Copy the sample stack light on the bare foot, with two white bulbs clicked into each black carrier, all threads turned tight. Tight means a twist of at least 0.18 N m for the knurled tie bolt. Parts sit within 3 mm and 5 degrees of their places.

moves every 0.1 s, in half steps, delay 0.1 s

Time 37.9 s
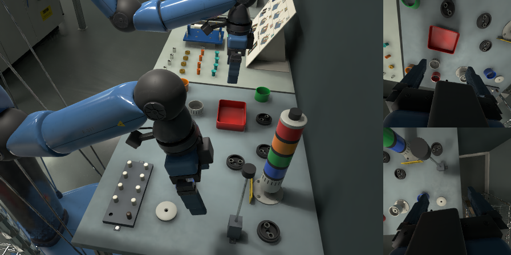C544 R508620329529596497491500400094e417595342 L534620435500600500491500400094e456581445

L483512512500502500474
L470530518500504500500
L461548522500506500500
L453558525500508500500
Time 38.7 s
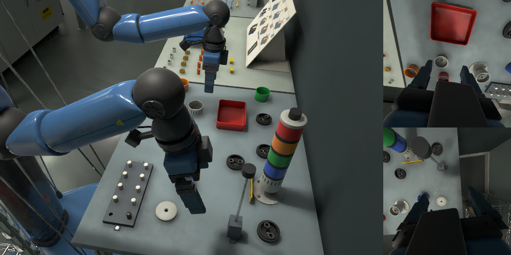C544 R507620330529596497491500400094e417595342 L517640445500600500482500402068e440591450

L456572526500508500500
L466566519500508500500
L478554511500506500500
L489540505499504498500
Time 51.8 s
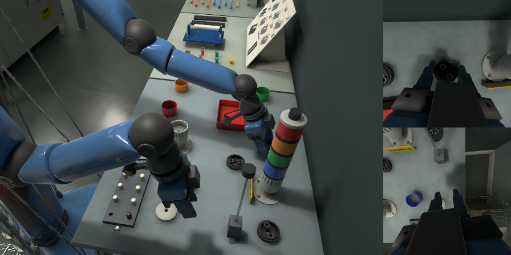C544 R501643332529596499497500400029e413618342 L564666399545587483463500407055e465592432

R415516537501474502500 L438458511500472500500
R409518538501472502500 L426456510500466500500
R407520539501472502500 L421460510500464500500
R409522538499472502500 L421462510500464500500
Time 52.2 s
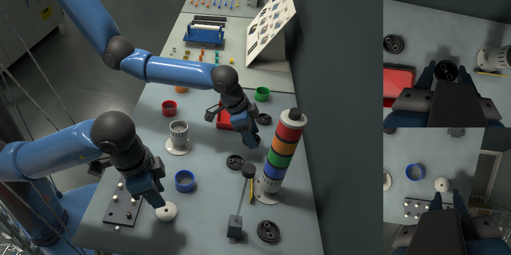C544 R482646341528596505518500402029e395621345 L550657401548587493485500401055e449605434

R412526540499470502500 L420464512500464500500
R416530539501472502500 L418464513501462502500
R425534534501476502500 L418466511501462502500
R437536526501478502500 L418468511500464500500
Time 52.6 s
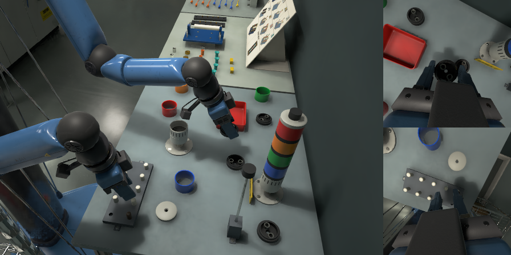C544 R463652349525596510539500408029e374619346 L532648403548587506513500401055e435613436

R457534517501482502500 L416470511500464500500
R476532510501488502500 L414472512501464502500
R489520505500494500500 L414474512501464502500
R497506503500498500500 L416480511501464502500
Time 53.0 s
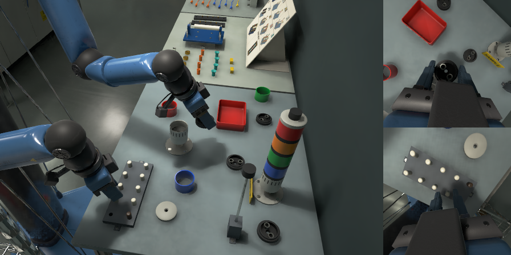C544 R454660352522597513549500413029e363616345 L513642406545587519539499408055e425616437

R500500500 L421490510501466502500
L431500509500472500500
L456516505502480499500
L480526502502488501500
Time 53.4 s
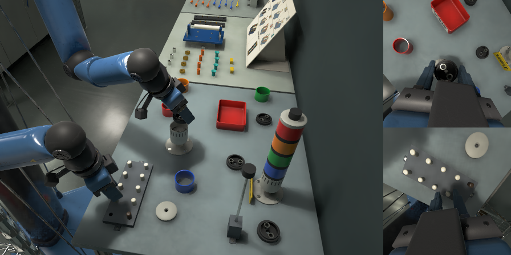C544 R454660353522597513550500413029e362615345 L497640408540587528559499419055e418618439

L494520500
hold
L500500500498500501500
hold
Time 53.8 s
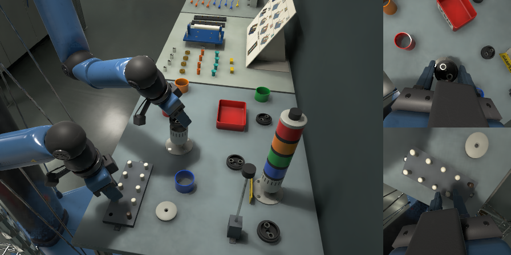C544 R454660353522597513550500413029e362615345 L496644408538587531562500422055e416619440

hold
R500516500 L500510500
R500534500 L500522500
R500534500 L500522500
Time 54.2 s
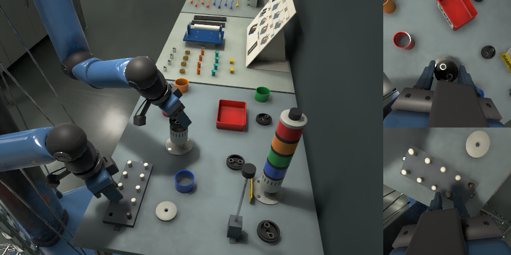C544 R454663353522597513550500413029e362615345 L496645408538587530562500422055e416619440

R500524500 L500516500
R500512500 L498512501
R498504501 L498508501
L500504500
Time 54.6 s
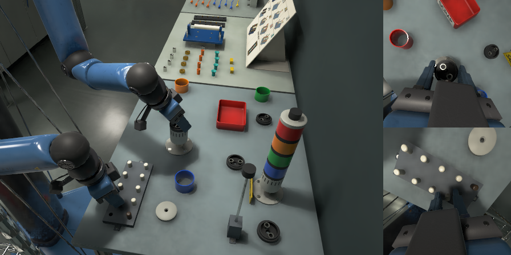C544 R455667353522597513550500413029e362615345 L495649408538587530562500422055e415619441

hold
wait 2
R502498499
R504498499
hold
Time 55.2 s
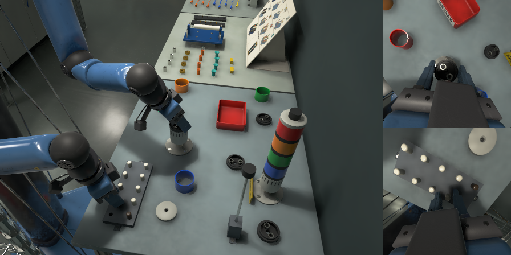C544 R454667353522597513550500413029e361615345 L495649408538587530562500422055e415619441

hold
hold
R500500500500500500472 L500502500500500500513
hold
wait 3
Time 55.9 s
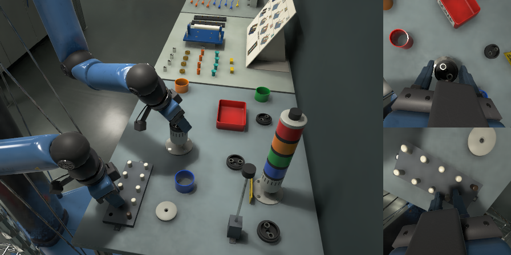C544 R455667352522597513550500413021e362615345 L495649408538587530562500422068e415619441

hold
R500492500 L500488500
R500480500 L500468500
R507468510500498500500 L514464506500506500500
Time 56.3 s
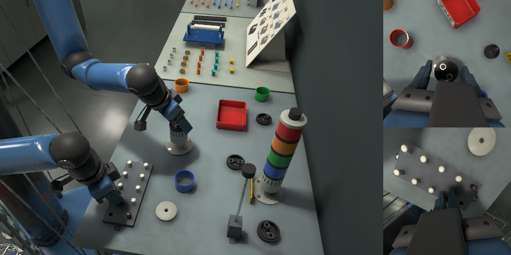C544 R455667352522597513550500413011e362615345 L495648408538587530562500422068e415619441

R521460529500494500500 L538476515500516500500
R534454550500488500500 L564490524500524500500
R548452567501486502500 L583500531500530500500
R555452575501486502500 L590508535500534500500
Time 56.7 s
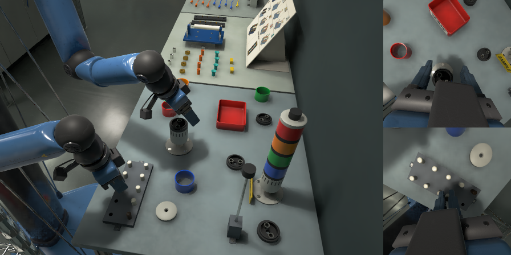C544 R459658359522597514554500416011e368617342 L503643411541587526553500415068e419618440

R556454579500484500500 L593512536499536498500
R556456579502484499500 L593512536499536498500
R556456579502484501500 L590514535500536500500
R556460579500484500500 L588516534500534500500
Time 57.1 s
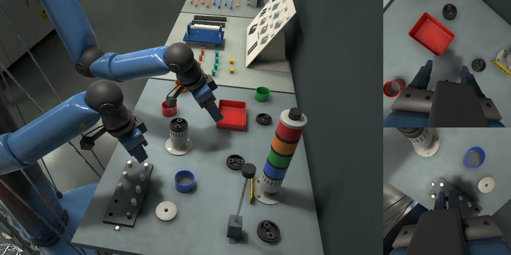C544 R471648376520597516563500422011e389621344 L524645419546588514529500404068e427617442

R556462581500486500500 L590518533499534498500
R556464581502486499500 L590520535499536498500
R557468583502484499500 L588522536500536500500
R556476579502484499500 L588524534500536500500
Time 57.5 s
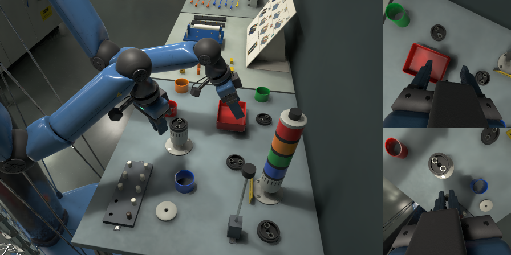C544 R484639394518597518572500430011e409619353 L544649427548588501502500400068e439612444

R549486571502488499500 L585526532499536498500
R537502551500490500500 L578528530499532498500
R519520528 L568532525500530500500
R507524510501498498500 L550532518500524500500
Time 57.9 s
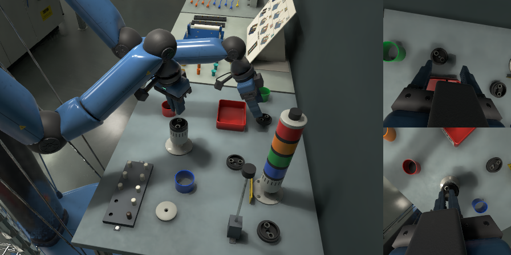C544 R494637409515597520578500438011e422614362 L563655434547587489476500403068e455603448

L531530511500518500500
R498502499 L516522504500512500500
hold
hold
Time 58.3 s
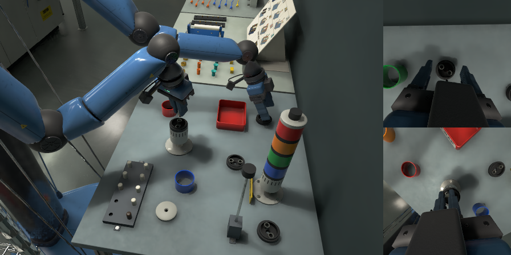C544 R495640411516597521579500439011e422614362 L571662437545588482462500407068e467594450

hold
hold
L500500500
R500502500
R499510498
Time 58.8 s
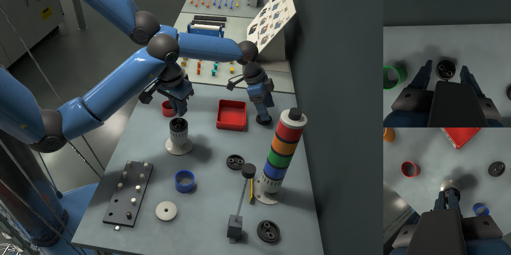C544 R495640411516597521579500439011e422614362 L571662437545588482462500408068e467594450

R498518499
R498520501
R500518500
R500518500
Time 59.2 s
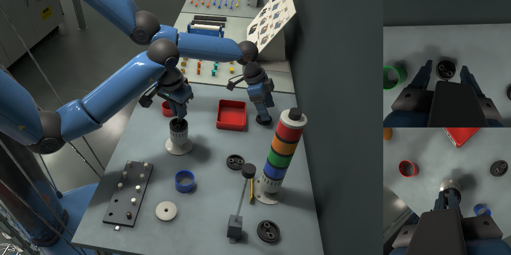C544 R495643411516597521579500439011e421615361 L571662437545588482462500408068e467594450

R500518500
R501516502
R500520500
R500520500
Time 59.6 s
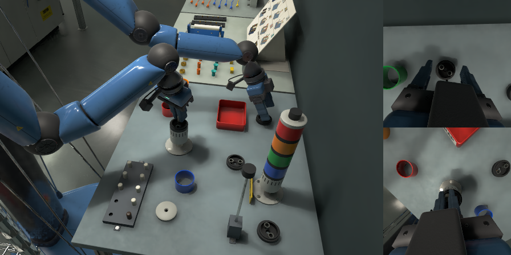C544 R495646411517596521579500439011e420615361 L571662437545588482462500408068e467593450

R500518500
R500508500
R500496500
R498494501
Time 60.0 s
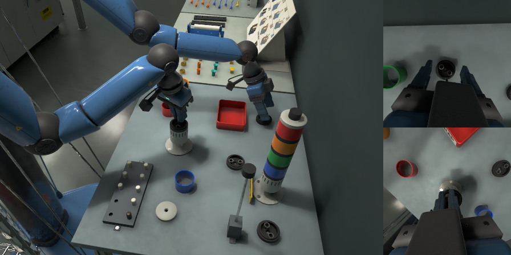C544 R495646411517596521579500439011e420615361 L571662437545588482462500408068e467594450

hold
R498496499
hold
hold
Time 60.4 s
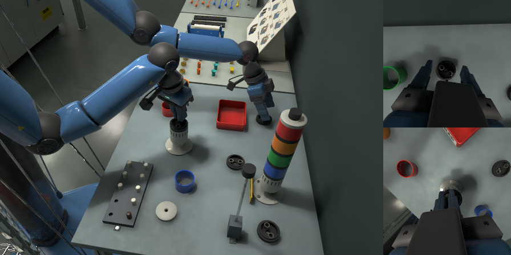C544 R495645411516597521579500439011e420615361 L571662437545588482462500408068e467594450

hold
hold
R500504500
R500506500
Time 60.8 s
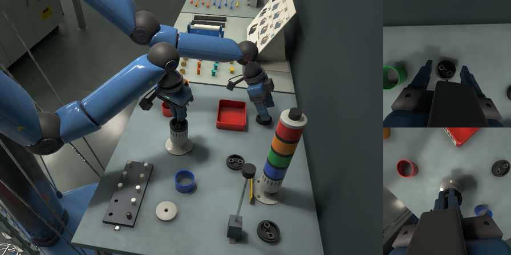C544 R495645411516597521579500439011e420615361 L571662437545588482462500408068e467594450

hold
hold
hold
hold
R500500500500498500517
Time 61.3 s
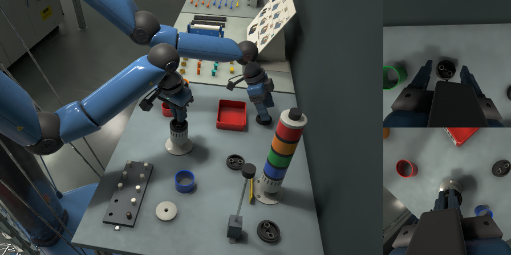C544 R495646411516597521579500439011e420615361 L571662437545588482462500408068e467594450

hold
hold
hold
hold
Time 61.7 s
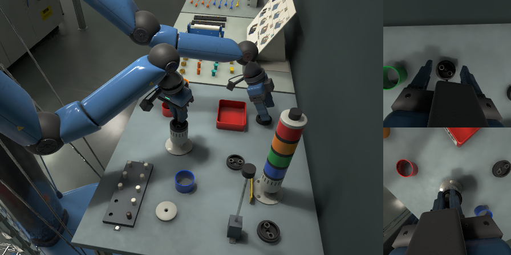C544 R495646411516597521579500439023e420615361 L571662437545588482462500408068e467594450

hold
R498496501
R498480501
R499464496500502500500
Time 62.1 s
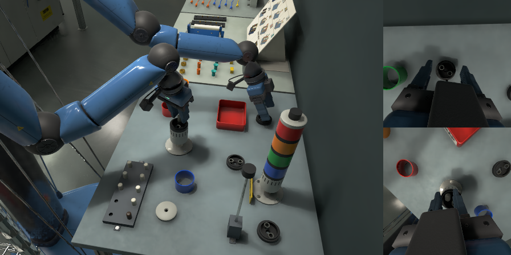C544 R495645411516597521580500439028e420615361 L571662437545588482462500408068e467594450

R491466478500504500500
R480478456500508500500
R467494435501512502500
R461508420500514500500
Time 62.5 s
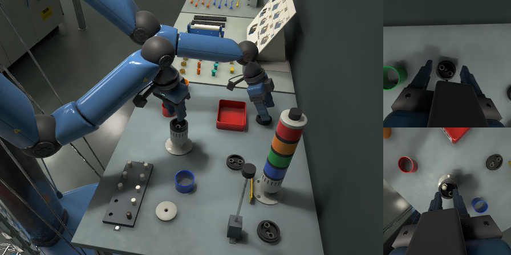C544 R492639404517596520577500436028e419615359 L571662437545588482462500408068e467594450

R460516416500514500500
R460518416498514501500
R460520416498516501500
R460524418500516500500
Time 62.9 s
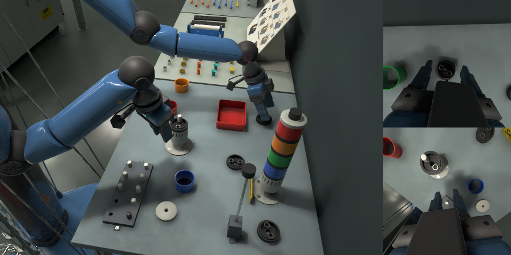C544 R483642385519597518569500428028e406619350 L571662437545588482462500408068e467594450

R462526418500514500500
R462528418498514501500
R460532418498516501500
R461534422498516501500
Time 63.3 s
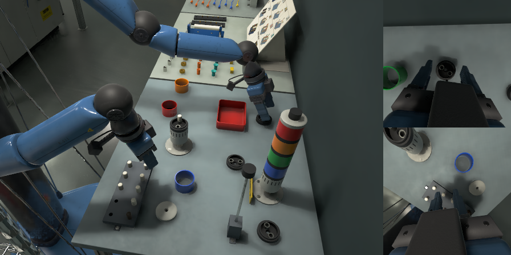C544 R475648366521597516560500420028e391621345 L571662437545588482462500408068e467594450

R467536433498514501500
R475538445500512500500
R482536462500508500500
R489530476498506501500
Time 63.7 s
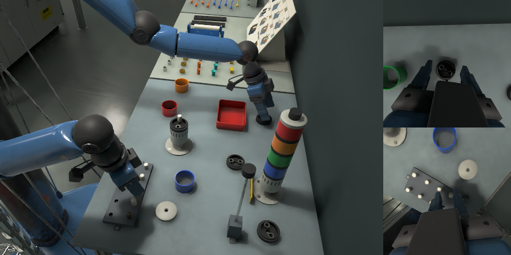C544 R468656352522597514552501414028e378619345 L571662437545588482462500408068e467594450

R497518490
R499506498
R500500500
hold
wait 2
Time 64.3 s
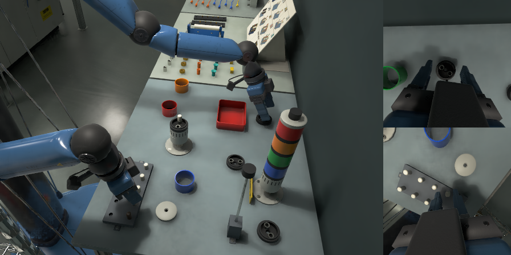C544 R467660350522597513550500413028e376619346 L571662437545588482462500408068e467594450

hold
R498500501
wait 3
R500518500
R500534500
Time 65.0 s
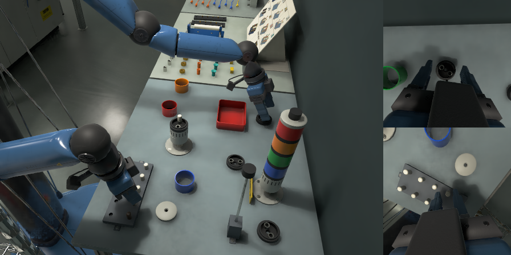C544 R467660351522597513550500413028e376619346 L571662437545588482462500408068e467594450

R498534501
R500524500
R499514498
hold
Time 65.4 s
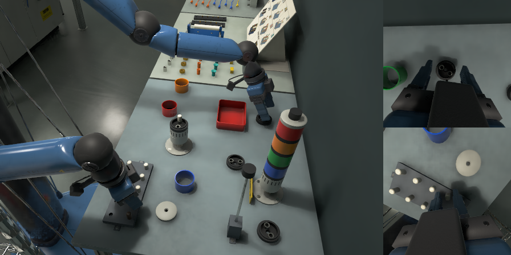C544 R467667351522597513550500413028e375619346 L571662437545588482462500408068e467594450

hold
hold
R500498500500500500472
hold
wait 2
